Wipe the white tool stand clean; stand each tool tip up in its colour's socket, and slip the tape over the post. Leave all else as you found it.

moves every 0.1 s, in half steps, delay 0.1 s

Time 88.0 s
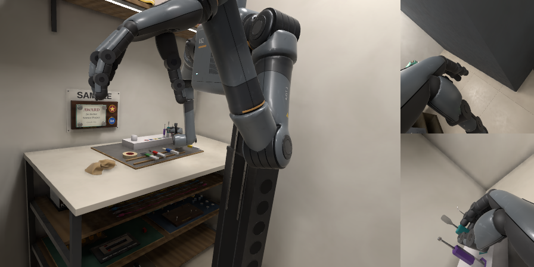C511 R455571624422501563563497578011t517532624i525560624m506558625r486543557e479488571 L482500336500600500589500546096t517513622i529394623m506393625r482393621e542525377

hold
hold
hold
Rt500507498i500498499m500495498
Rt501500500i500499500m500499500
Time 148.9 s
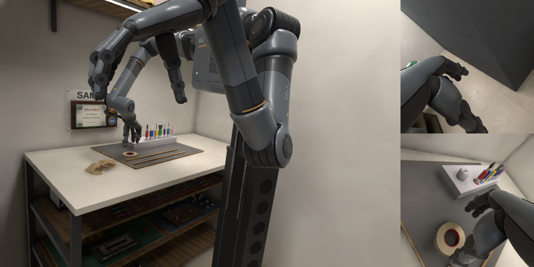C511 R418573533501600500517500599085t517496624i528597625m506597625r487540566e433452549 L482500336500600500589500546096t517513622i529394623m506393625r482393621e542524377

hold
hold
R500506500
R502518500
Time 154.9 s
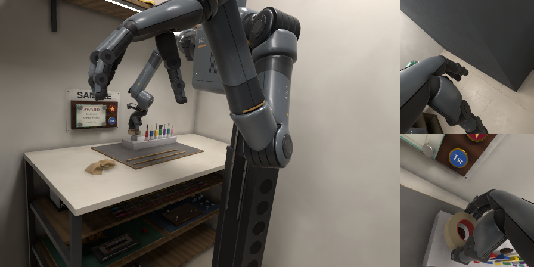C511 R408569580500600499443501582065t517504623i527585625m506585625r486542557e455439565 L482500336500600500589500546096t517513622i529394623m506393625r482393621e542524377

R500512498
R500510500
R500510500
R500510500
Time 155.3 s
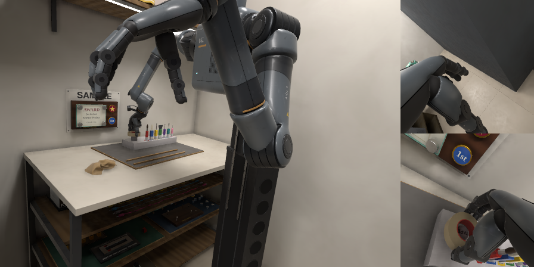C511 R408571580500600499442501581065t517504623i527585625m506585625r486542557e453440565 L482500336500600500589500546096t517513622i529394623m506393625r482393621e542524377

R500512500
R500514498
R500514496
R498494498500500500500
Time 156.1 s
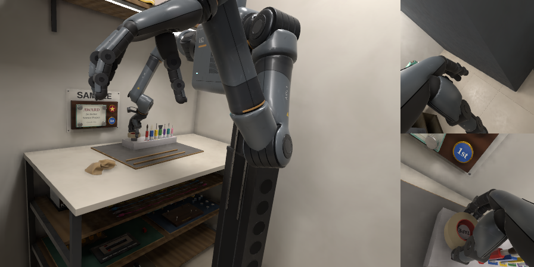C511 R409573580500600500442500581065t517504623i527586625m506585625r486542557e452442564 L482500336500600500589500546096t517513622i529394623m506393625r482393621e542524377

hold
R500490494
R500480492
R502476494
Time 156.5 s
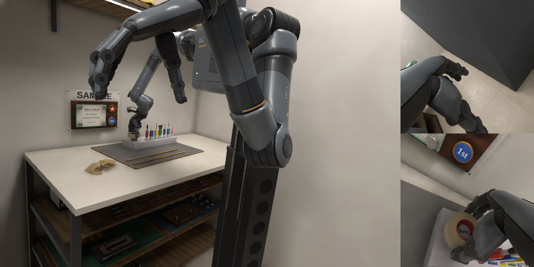C511 R408573580500600500442500581065t518504623i527586625m506585625r486542557e452441564 L482500336500600500589500546096t517513622i529394623m506393625r482393621e542524377

R502476498t500512500
hold
R500496500
hold
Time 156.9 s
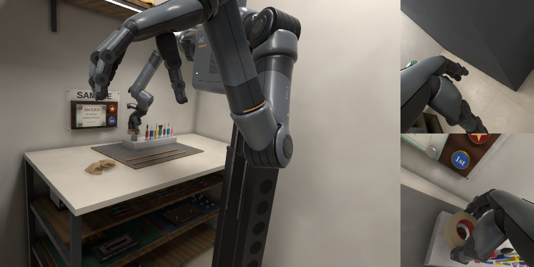C511 R408568579500600500442500581065t518504623i527586625m506585625r486542557e456438565 L482500336500600500589500546096t517513622i529394623m506393625r482393621e542524377

hold
hold
hold
R502498502
hold
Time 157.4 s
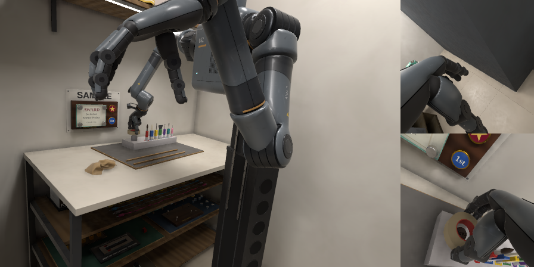C511 R408568579500600500442500581065t518504623i527586625m506585625r486542557e456438565 L482500336500600500589500546096t517513622i529394623m506393625r482393621e542524377

hold
hold
R500500502t499512500
R500502504
R502504506
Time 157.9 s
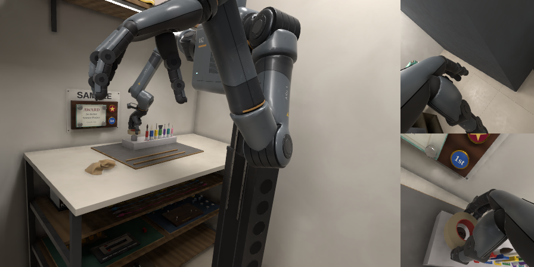C511 R409568579500600500442500581065t517504623i527586625m506585625r486542557e456438565 L482500336500600500589500546096t517513622i529394623m506393625r482393621e542524377

R502506506
R502508504
R500508500
R500510500
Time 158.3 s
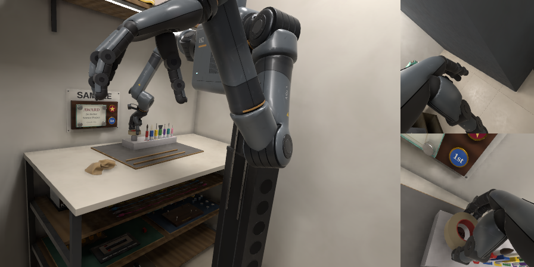C511 R409569580500600500442500581065t516504623i527586625m506585625r486542557e455439565 L482500336500600500589500546096t517513622i529394623m506393625r482393621e542524377

R500510500
R502512500
R502512500t502511501m500494499
R500510500
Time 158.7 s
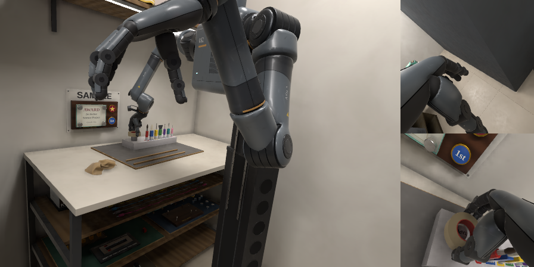C511 R409572580500600500442500581065t516504623i527586625m506585625r486542557e453441565 L482500336500600500589500546096t517513622i529394623m506393625r482393621e542524377

R500510500
R500512500
R500512500
R500510500
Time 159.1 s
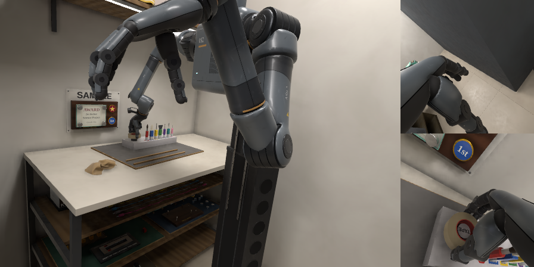C511 R409574580500600499442500581065t517504624i527585625m506585625r486542557e451443564 L482500336500600500589500546096t517513622i529394623m506393625r482393621e542524377

R500510500
R500510500
R500510500
R500510500
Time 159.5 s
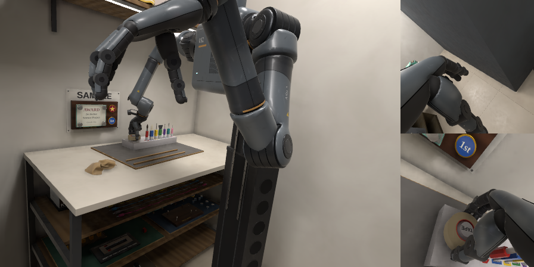C511 R409577580500600500442501581065t517504624i527585625m506585625r486542557e449445563 L482500336500600500589500546096t517513622i529394623m506393625r482393621e542524377

R500512500t500512500
R500512500
R502510500
R502508500
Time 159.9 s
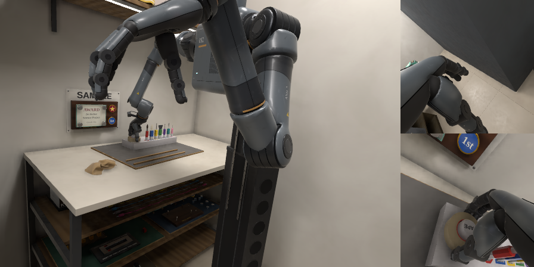C511 R409579580500600500442500581065t517504624i527585625m506585625r486542557e448447562 L482500336500600500589500546096t517513622i529394623m506393625r482393621e542524377

R500498500
hold
hold
hold
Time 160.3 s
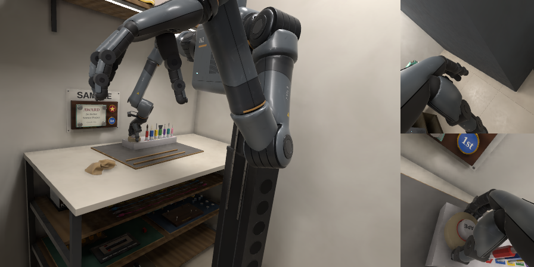C511 R409579580500600500442500581065t517504624i527585625m506585625r486542557e448447562 L482500336500600500589500546096t517513622i529394623m506393625r482393621e542524377

hold
hold
Rt500506500i500497500m500497499
R500502500t500501500i500499500m500499500
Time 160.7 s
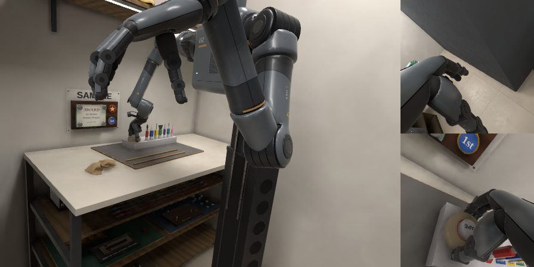C511 R409579580500600500442500581065t517504624i527585625m506585625r486542557e448447562 L482500336500600500589500546096t517513622i529394623m506393625r482393621e542524377

Rt500499500i500501500m500501500
Rt500499500i500502500m500502500
Rt500498500i500503500m500503500
Rt500498500i500503500m500503500
Rt500495500i501508500m500508500r500499504
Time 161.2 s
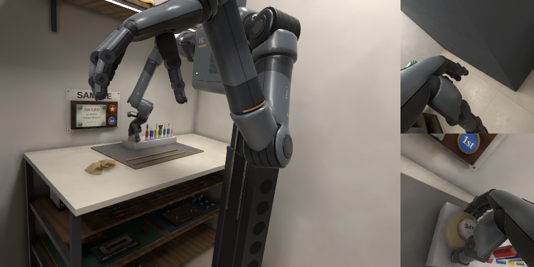C511 R409579580500600500442500581069t516501623i527588625m506587625r486542557e448447562 L482500336500600500589500546096t517513622i529394623m506393625r482393621e542524377

Rt501497500i501506500r500499505
Rt501499500m500506500r500499505
Rr500499505
Rt500501500m500501500r500499505
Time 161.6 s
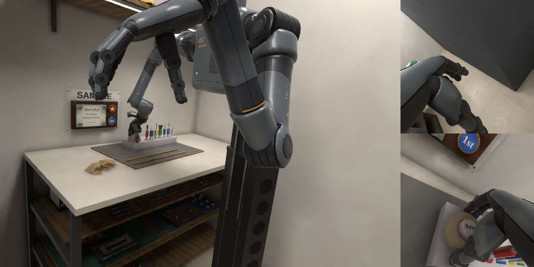C511 R409579580500600500442500581080t517497623i528594625m506595625r487541562e448447562 L482500336500600500589500546096t517513622i529394623m506393625r482393621e542524377

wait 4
R500500498
hold
hold
hold
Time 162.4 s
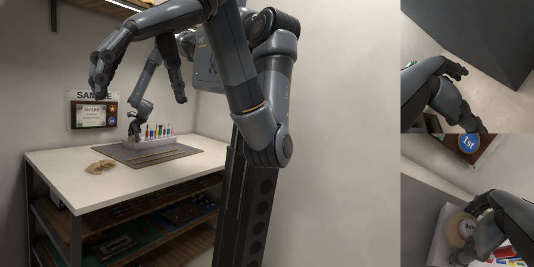C511 R409579580500600500442500581080t517498623i528594625m506596625r487540566e447447562 L482500336500600500589500546096t517513622i529394623m506393625r482393621e542524377

R500488500
R500474500
R500456500
R502438500t500498500i500503500m500502500
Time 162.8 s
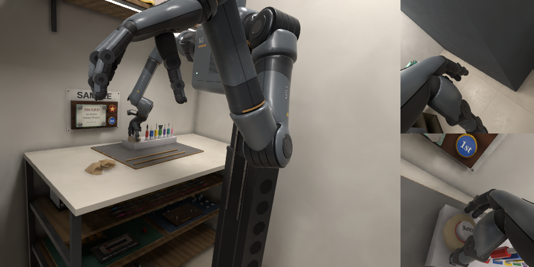C511 R409576580500600500442500581080t517498623i528594625m506596625r487540566e449445563 L482500336500600500589500546096t517513622i529394623m506393625r482393621e542524377

R504426498t500492500i501508500m500508500
R506422494500500500500t500489498i501510499m500511500
R517426481
R530432468t500496499i500503499
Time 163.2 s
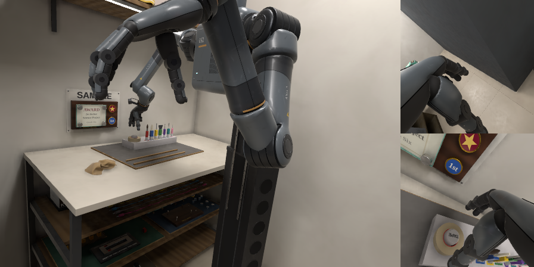C511 R410560579500600500442500581096t517490622i529604624m506605625r487540567e462434567 L482500336500600500589500546096t517513622i529394623m506393625r482393621e542524377

R544440454e576462506
R551446443i500501500
R555450439
R553454445
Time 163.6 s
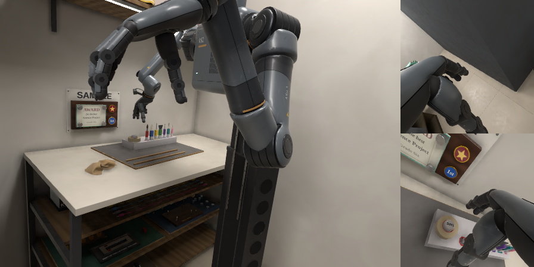C511 R419547569500600500442500581096t517487622i529606623m506607625r487540567e478426568 L482500336500600500589500546096t517513622i529394623m506393625r482393621e542524377

R540466458
R525478473
R511490487
hold
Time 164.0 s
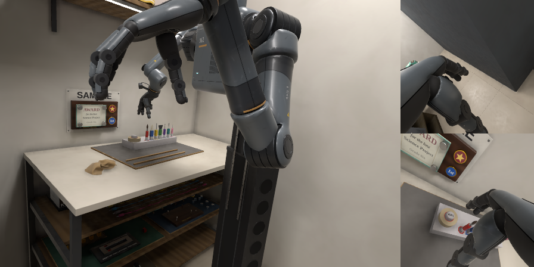C511 R427540561500600500442500581096t517487622i529606623m506607625r487540567e487420567 L482500335500600500589500546096t517513622i529394623m506393625r482393621e542524377

hold
hold
hold
hold
hold
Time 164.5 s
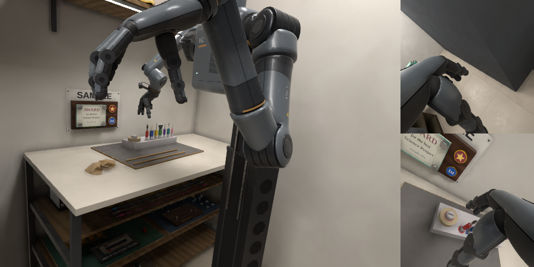C511 R427540561500600500442500581096t517487622i529606623m506607625r487540567e488420566 L482500336500600500589500546096t517513622i529394623m506393625r482393621e542524377

hold
hold
hold
hold
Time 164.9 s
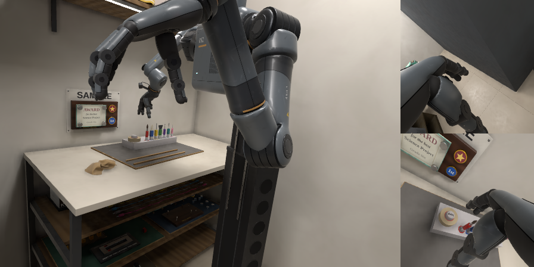C511 R427540561500600500442500581096t517487622i529606623m506607625r487540567e488420566 L482500336500600500589500546096t517513622i529394623m506393625r482393621e542524377

hold
hold
hold
hold
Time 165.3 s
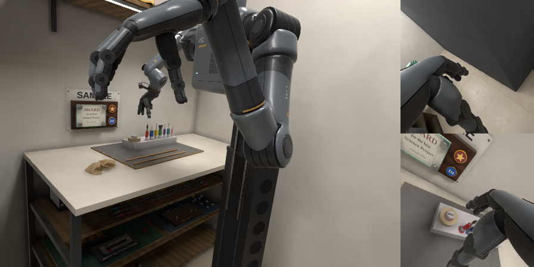C511 R427540561500600500442500581096t517487622i529606623m506607625r487540567e488420566 L482500336500600500589500546096t517513622i529394623m506393625r482393621e542524377

done
